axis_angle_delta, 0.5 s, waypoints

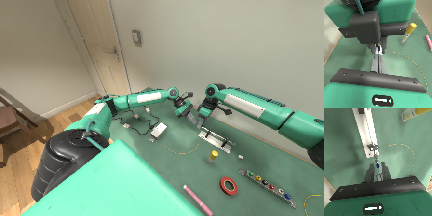R 556 132 65, -28 0 -96, -96 0 28, 22. L 555 169 66, -2 -82 -58, -100 3 0, 1. Base. Camera 120 55 554, 57 47 -68, 63 -77 0

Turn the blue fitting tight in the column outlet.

right position: 0.1 0.0 -0.1; rotation: 0.00 1.00 0.02 14.3
left position: 0.0 0.0 0.0; rotation: -0.98 -0.19 -0.04 0.1; gripper: 0.5
base: 0.0 0.0 0.0
